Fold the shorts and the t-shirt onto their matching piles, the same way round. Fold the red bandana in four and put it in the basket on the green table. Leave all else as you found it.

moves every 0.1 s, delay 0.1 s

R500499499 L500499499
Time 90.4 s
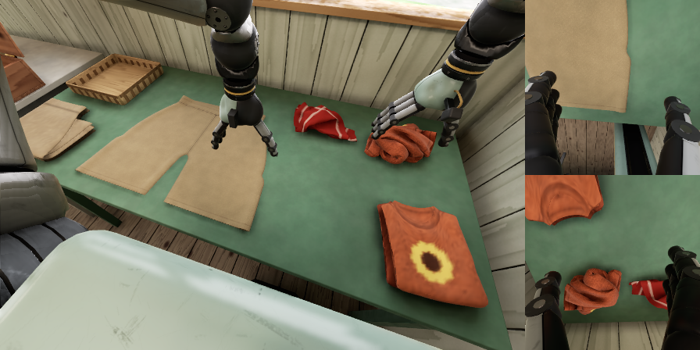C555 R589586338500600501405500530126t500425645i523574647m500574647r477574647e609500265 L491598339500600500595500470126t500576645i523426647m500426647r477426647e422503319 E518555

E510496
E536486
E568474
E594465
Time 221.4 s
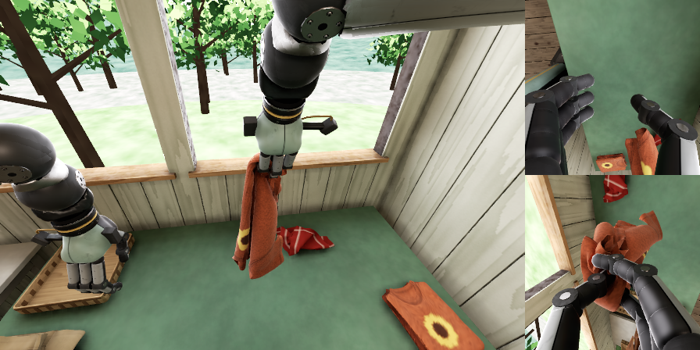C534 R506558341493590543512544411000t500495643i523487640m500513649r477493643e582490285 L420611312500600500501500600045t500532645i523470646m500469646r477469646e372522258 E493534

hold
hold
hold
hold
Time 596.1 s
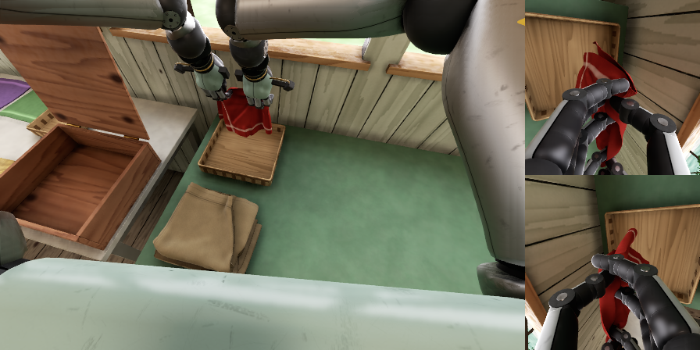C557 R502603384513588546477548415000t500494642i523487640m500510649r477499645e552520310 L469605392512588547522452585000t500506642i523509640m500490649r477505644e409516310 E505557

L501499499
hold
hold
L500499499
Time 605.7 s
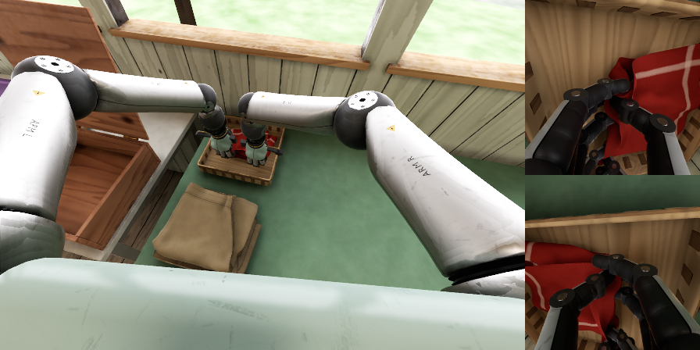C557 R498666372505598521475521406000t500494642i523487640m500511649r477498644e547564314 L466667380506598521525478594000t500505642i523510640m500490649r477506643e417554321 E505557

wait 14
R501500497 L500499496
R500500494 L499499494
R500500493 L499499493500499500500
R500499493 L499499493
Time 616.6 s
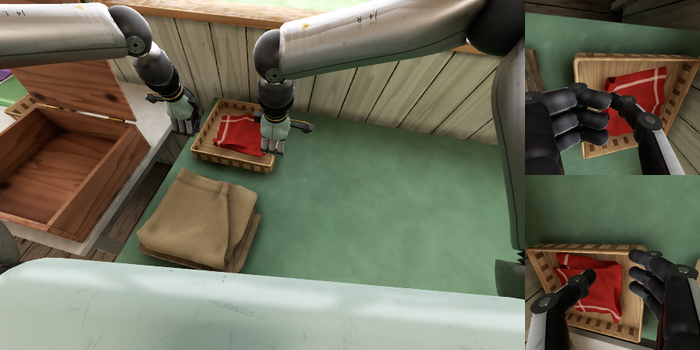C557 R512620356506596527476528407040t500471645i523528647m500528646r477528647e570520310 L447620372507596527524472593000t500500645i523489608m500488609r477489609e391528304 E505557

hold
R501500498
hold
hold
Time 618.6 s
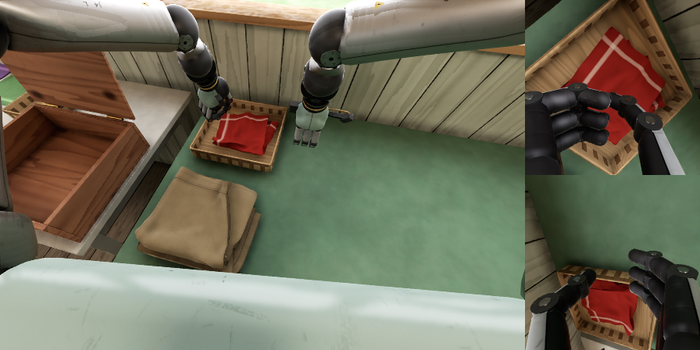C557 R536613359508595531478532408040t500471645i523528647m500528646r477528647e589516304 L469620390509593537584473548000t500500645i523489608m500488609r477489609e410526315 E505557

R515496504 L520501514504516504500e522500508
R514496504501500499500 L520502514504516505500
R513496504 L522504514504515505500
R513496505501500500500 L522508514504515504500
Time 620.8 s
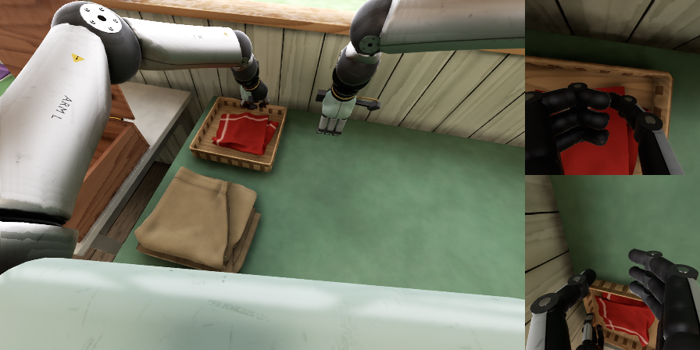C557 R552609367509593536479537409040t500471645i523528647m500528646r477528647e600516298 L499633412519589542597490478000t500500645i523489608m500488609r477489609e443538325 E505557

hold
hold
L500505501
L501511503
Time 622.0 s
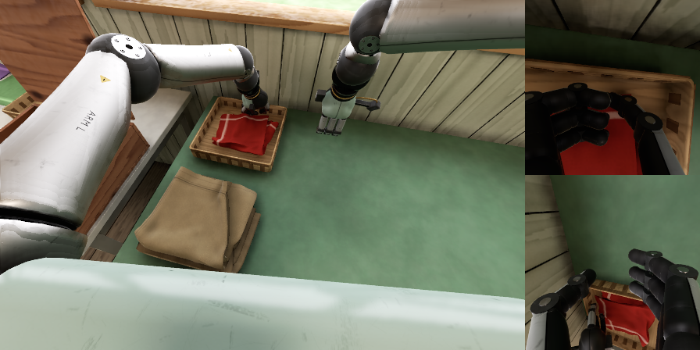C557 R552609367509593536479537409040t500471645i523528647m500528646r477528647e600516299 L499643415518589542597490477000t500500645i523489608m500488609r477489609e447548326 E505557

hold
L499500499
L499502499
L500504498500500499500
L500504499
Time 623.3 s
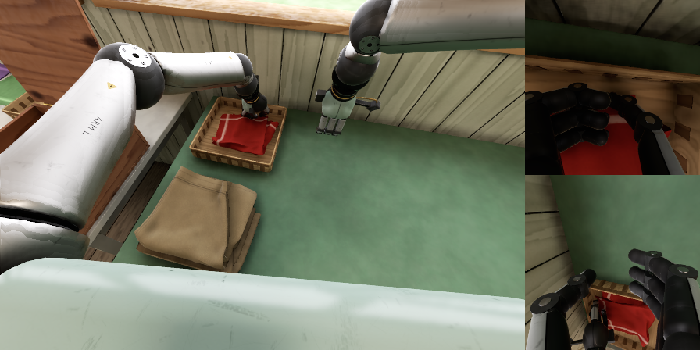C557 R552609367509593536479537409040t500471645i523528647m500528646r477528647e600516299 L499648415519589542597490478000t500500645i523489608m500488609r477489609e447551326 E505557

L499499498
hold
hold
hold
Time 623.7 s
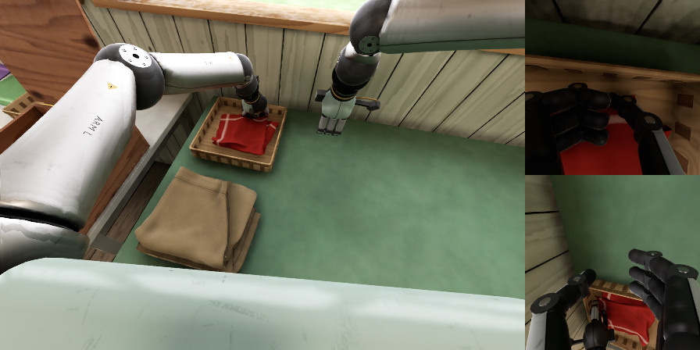C557 R552609367509593536479537409040t500471645i523528647m500528646r477528647e600516299 L499648415519589542597490478000t500500645i523489608m500488609r477489609e447551326 E505557

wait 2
Lt500500501
hold
L500499499t500501501
L502499498
L504500498
L505500497
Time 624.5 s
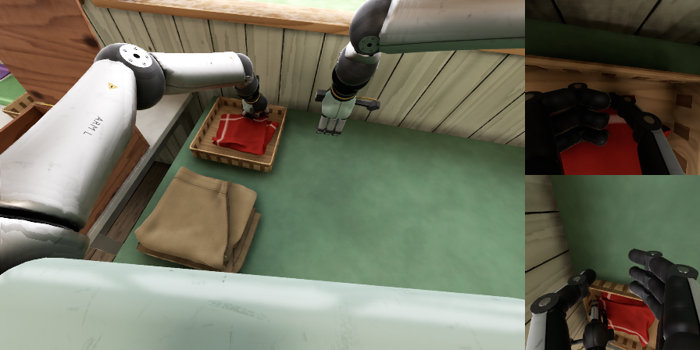C557 R552609367509593536479537409040t500471645i523528647m500528646r477528647e600516299 L499648415519589542597490478000t500499645i523489608m500488609r477489609e447551326 E505557

L505499497
L505499497
L505500498
L504500497
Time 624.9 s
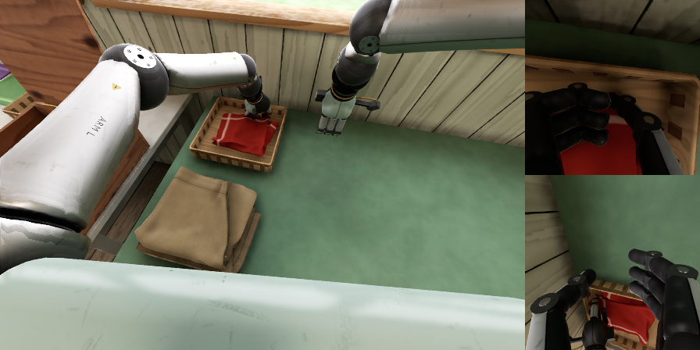C557 R552609367509593536479537409040t500471645i523528647m500528646r477528647e600516299 L502648414519589542597490478000t500500645i523489608m500488609r477489609e449551326 E505557

L504499497
Lt500502501
hold
hold
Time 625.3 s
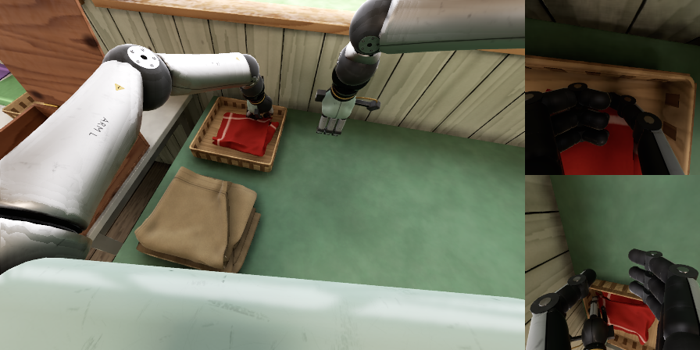C557 R552609367509593536479537409040t500471645i523528647m500528646r477528647e600516299 L503648414519589542597490478000t500500645i523489608m500488609r477489609e450551326 E505557

L500499498
L502499498
L504499497
L505500497
L505500497
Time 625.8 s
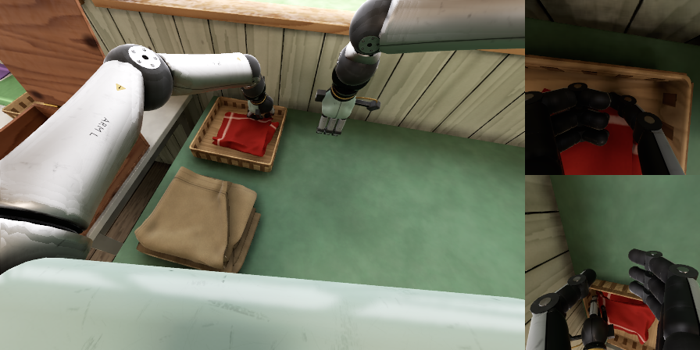C557 R552609367509593536479537409040t500471645i523528647m500528646r477528647e600516299 L504648413519589542597490478000t500500645i523489608m500488609r477489609e451551326 E505557

L504499497
L504499497
L504500497
L503500497
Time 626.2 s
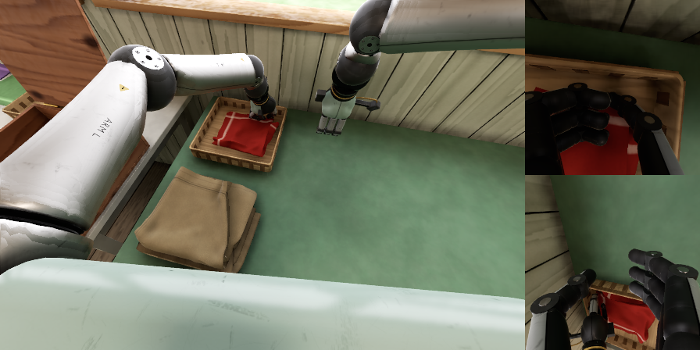C557 R552609367509593536479537409040t500471645i523528647m500528646r477528647e600516299 L507648413519589542597490477000t500500645i523489608m500488609r477489609e452552325 E505557

hold
hold
hold
L500495498
L500490498
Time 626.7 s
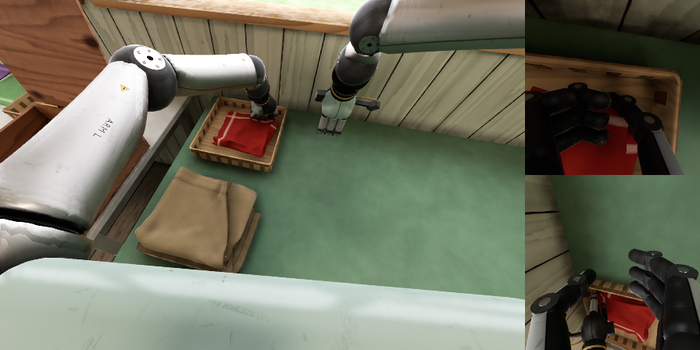C557 R552609367509593536479537410040t500471645i523528647m500528646r477528647e600516299 L507648412519589542597490478000t500500645i523489608m500488609r477489609e453552325 E505557

L499483499t500501500
L497479497t500500499
L496476496t500499499
L495474494
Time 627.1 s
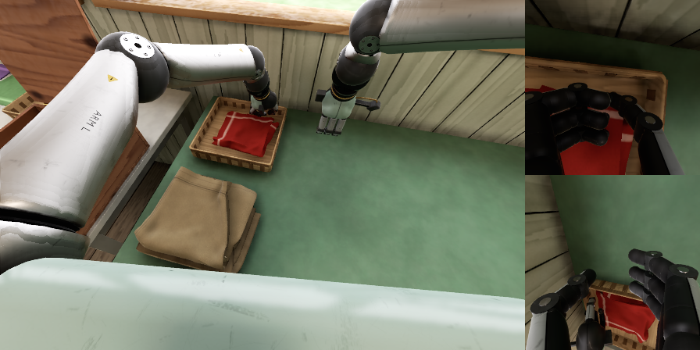C557 R552609367509593536479537409040t500471645i523528647m500528646r477528647e600516299 L507641412519589542597490478000t500501645i523489608m500488609r477489609e450547325 E505557

L493475492
L492476491
L491476491499498499500
L490478490498496499500
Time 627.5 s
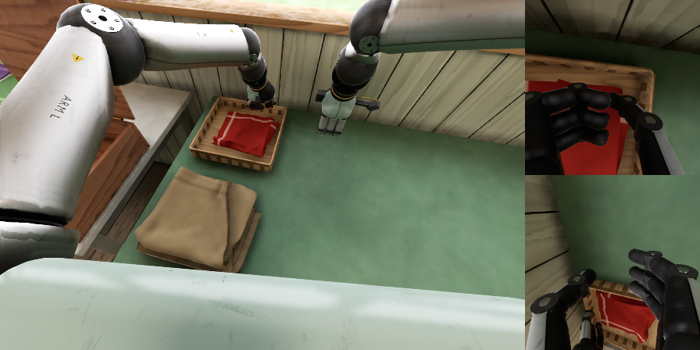C557 R552609367509593536479537409040t500471645i523528647m500528646r477528647e600516299 L505630409519588542597489478000t500500645i523489608m500488609r477489609e444539325 E505557

L488480490498493498500
L487481490498491497500
L485481490498490496500
L484482490497489496500
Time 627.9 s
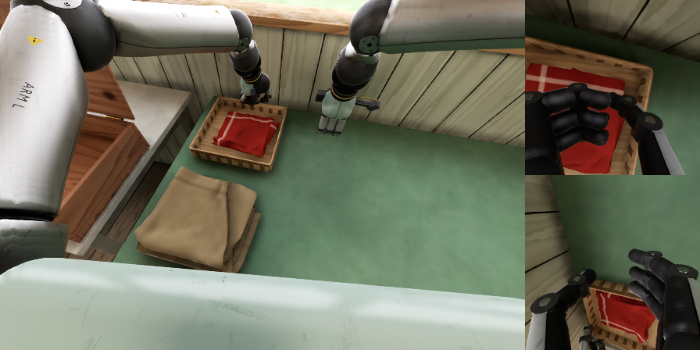C557 R552609367509593536479537409040t500471645i523528647m500528646r477528647e600516299 L499621405518589542598485490000t500500645i523489608m500488609r477489609e437533324 E505557

L482483490497489496500
L482484489498490496500
L480485489498490497500
L478485489497489497500
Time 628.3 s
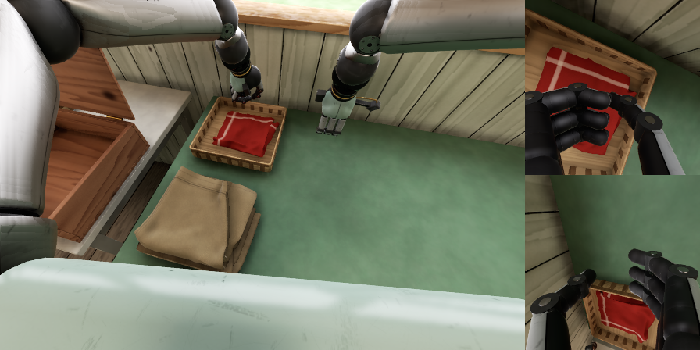C557 R552609367509593536479537409040t500471645i523528647m500528646r477528647e600516299 L492614401517589542598479506000t500500645i523489608m500488609r477489609e428529321 E505557

L480488490497490497500
L482491491498492497500
L486494493499495498500
L491496495499497499500
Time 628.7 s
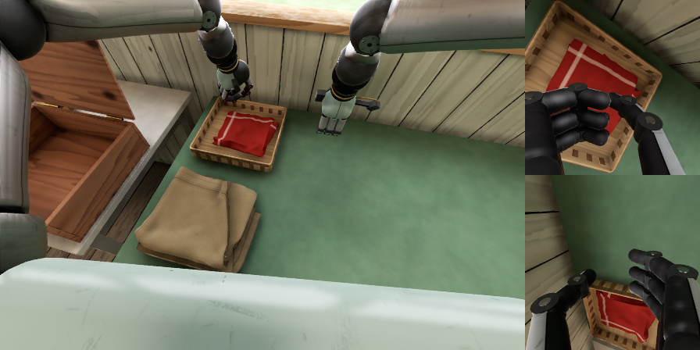C557 R552609367509593536479537409040t500471645i523528647m500528646r477528647e600516299 L484610398515590541595475519000t500500645i523489608m500488609r477489609e420526319 E505557

L496497497
L499498498500499500500
hold
hold
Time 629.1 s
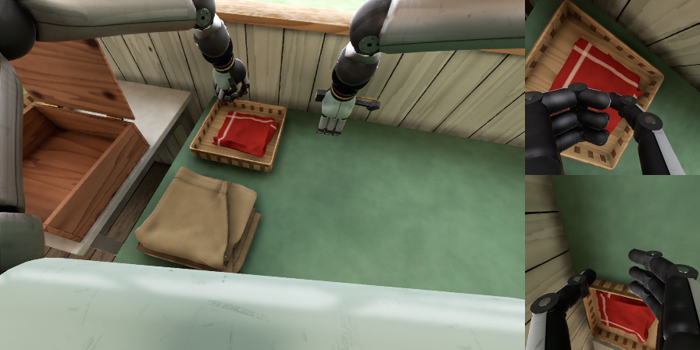C557 R552609367509593536479537409040t500471645i523528647m500528646r477528647e600516299 L482609396515590541594474522000t500500645i523489608m500488609r477489609e417526318 E505557

R501497496t500498500i500502500m500502500r500502500 L497498496499498500500
R504495494499499500500t500495500i500505500m500505500r500505500 L494495491498495499500
R506492491498499500500t500491500i500509500m500508500r500508500 L490492486498491498500
R508490489498499501500t500489500i500511500m500511500r500511500 L488491482497489498500
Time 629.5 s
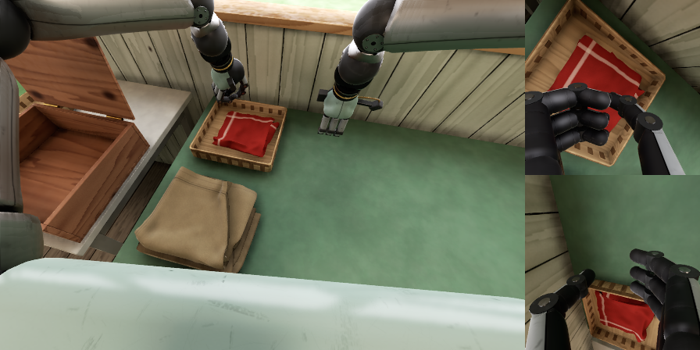C557 R553608366508593535480536409045t500468645i523530647m500531646r477531647e601515298 L480608394513590540592474528000t500500645i523489608m500488609r477489609e416525317 E505557

R509489487498498501500t500488500i500512500m500512500r500512500 L486489479496487498500
R510488486497498500500t500487500i500512500m500512500r500512500 L485488478495485497500
R510488485497498500500t500487500i500512500m500512500r500512500 L484489478495485497500
R510488485497498501500t500487500i500512500m500512500r500512500 L484488477495485497500
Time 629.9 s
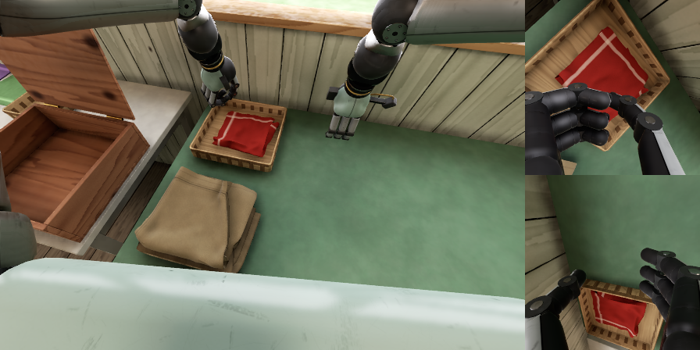C557 R557604361507594532482533407067t500458645i523542647m500542647r477542647e606513294 L475604387510592538585472545000t500500645i523489608m500488609r477489609e410523315 E505557

R510488486497498501500t500487500i500512500m500512500r500512500 L484488477495485498500
R511487486497498500500t500490500m500509500r500509500 L483488477495485498500e492487490
R510488485497498500500 L484488478495486498500e493479487
R510488485497498500500 L484488477495485497500e494479486
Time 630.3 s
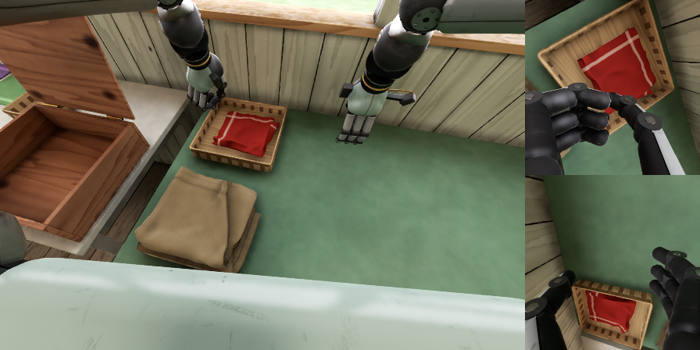C557 R562599355505596528485528405096t500443645i523556647m500557647r477557647e612511288 L467599376505594533569473567000t500500645i523489608m500488608r477489609e405519310 E505557

R510489486497499500500 L484488477495485497500e492486488
R510488486497499501500 L483489477495485498500e492486487
R510488486497498501500 L484489478495485498500e492486487
R511488485497498500500 L484488478495485497500e491490487
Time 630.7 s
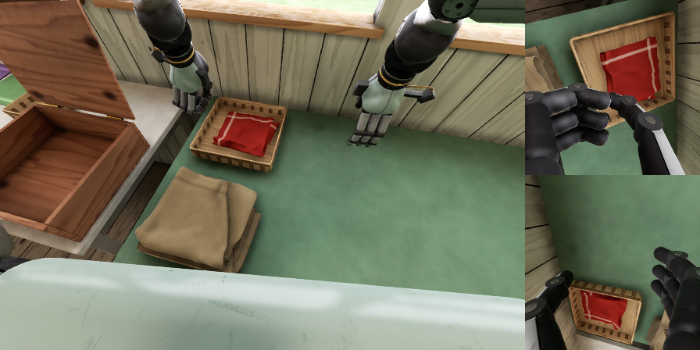C557 R566594349503597524487524404099t500441645i523557647m500558647r477558647e616510283 L460594366502596527551475582000t500500645i523489608m500488609r477489609e400512304 E505557

R511488485497498500500e504490487 L483488477495485497500e490488484
R510488485496498501500e502486485 L483488477495485498500e491489484
R509488486497498500500 L483488477496485498500e491491485
R510488486497498500500 L484489478496485497500e491490483
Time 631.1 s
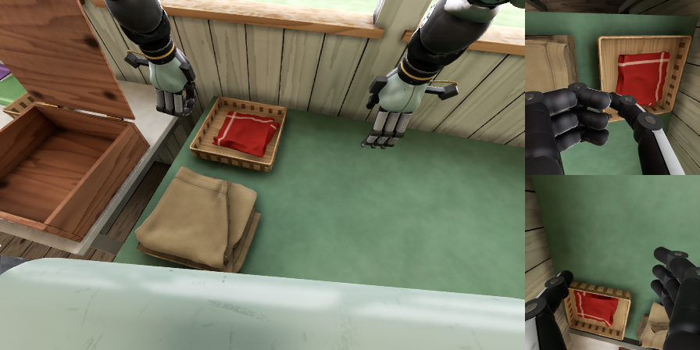C557 R570590343502598520489520403099t500441645i523557647m500558647r477558647e619506276 L453590358501598522533479592000t500500645i523489608m500488608r477489609e395507296 E505557

R509489487497499500500 L486490480496487497500e492492485
R508491489498499500500 L489491483496490498500
R506494492498499500500 L491493488497493499500
R503496495 L494495492498495499500
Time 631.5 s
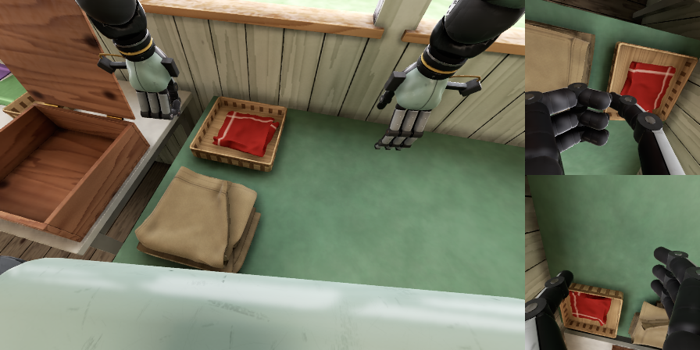C557 R575585338502599516492516402099t500441645i523557647m500558647r477558647e622504271 L447585349502599516512484598000t500500645i523489608m500488608r477489609e390504290 E505557

L497498496499497500500
L499499498
hold
hold
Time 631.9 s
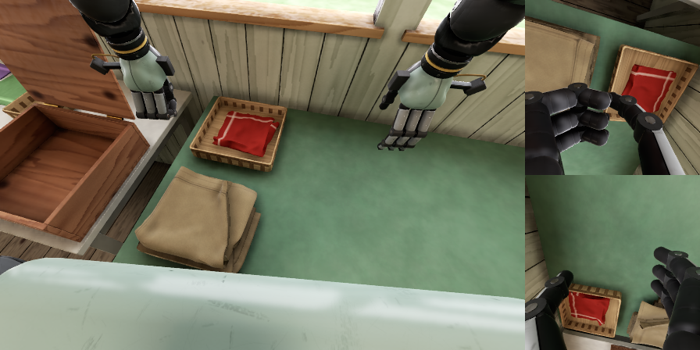C557 R575584337502599515492515401099t500441645i523557647m500558647r477558647e622504270 L446584348501599515508485599000t500500645i523489608m500488608r477489609e389504288 E505557

hold
Li500500501
Lt500511504i500497511m500497511r500496511
Lt500535508i500480531m500480531r500480531
Lt500554506i500454538m500454538r500453538
Lt500564498i500444527m500444527r500443527
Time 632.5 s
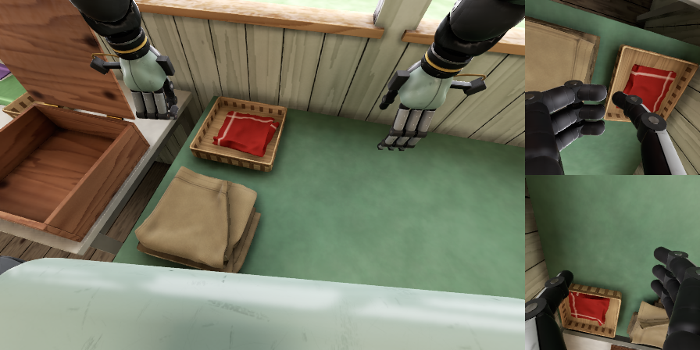C557 R575584337502599515492515402099t500441645i523557647m500558647r477558647e622504270 L446584348501599515508485599006t500509648i523485620m500485621r477485621e389504288 E505557

Lt500549494i500458510m500459510r500458510
Lt500532492i500480500
Lt500516494i500490498m500491498r500491498
hold
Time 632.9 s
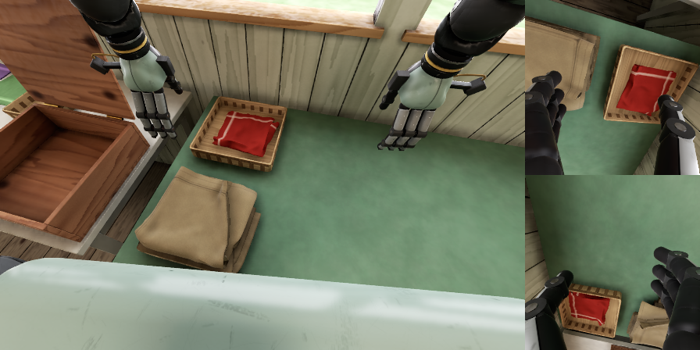C557 R575584337502599515492515402099t500441645i523557647m500558647r477558647e622504270 L446584348501599515508485599123t500571647i523431648m500431648r477431648e389504288 E505557

Li500496499m500496499r500496499
hold
hold
hold
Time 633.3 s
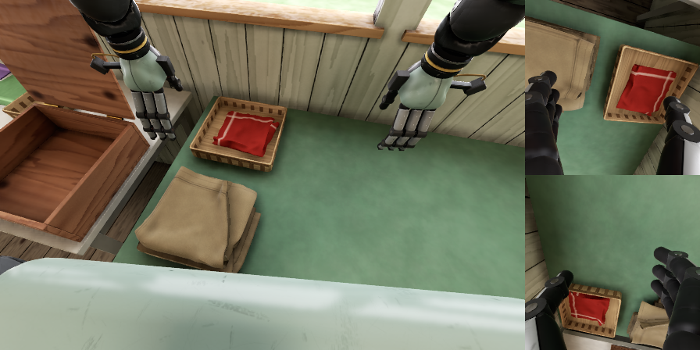C557 R575584337502599515492515402099t500441645i523557647m500558647r477558647e622504270 L446584348501599515508485599126t500575645i523426647m500426647r477426647e389504288 E505557

hold
hold
hold
hold
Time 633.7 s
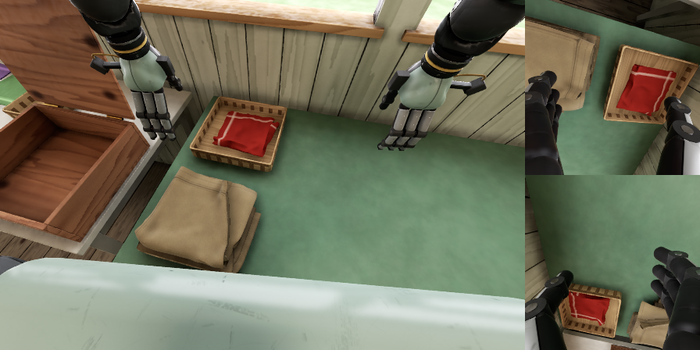C557 R575584337502599515492515402099t500441645i523557647m500558647r477558647e622504270 L446584348501599515508485599126t500576645i523426647m500426647r477426647e389504288 E505557

hold
hold
hold
hold
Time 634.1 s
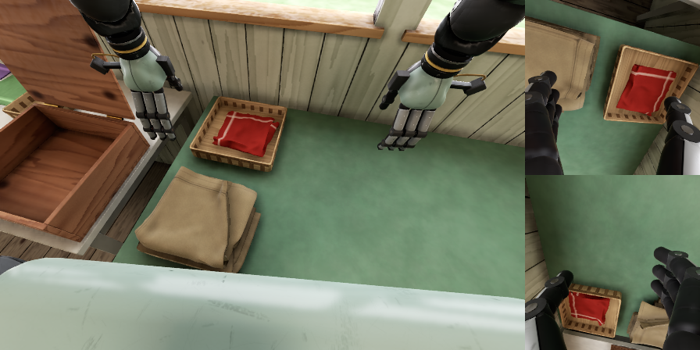C557 R575584337502599515492515402099t500441645i523557647m500558647r477558647e622504270 L446584348501599515508485599126t500576645i523426647m500426647r477426647e389504288 E505557

done
